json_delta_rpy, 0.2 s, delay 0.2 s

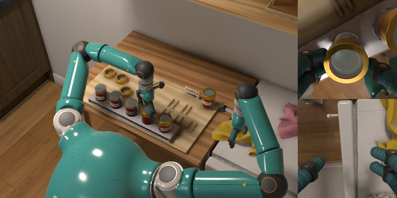R 378 -336 213, 0 0 -100, 100 0 0, 63, tips 0 -41 146, 12 40 146, -12 40 147. L 391 75 107, 0 0 -100, -53 -85 0, 50, tips 0 33 145, 12 -34 147, -12 -34 147. Base. Camera -513 -597 1383, 55 40 -73, 56 -83 -4

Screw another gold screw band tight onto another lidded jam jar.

{"left": {"rotation": {"roll": 0.2, "pitch": -0.6, "yaw": -25.8}, "grip": 0.28}}
